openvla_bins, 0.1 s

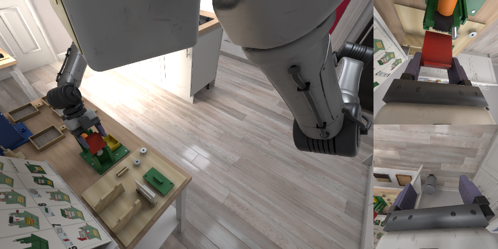R 465 -82 662, -4 64 77, 91 34 -23, 94. L -340 53 676, 34 83 44, 63 -55 55, 59. Base. Camera 721, 3 -69 -72

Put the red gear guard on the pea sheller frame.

128 128 128 128 128 128 255 128 131 131 128 128 128 134 128 128 128
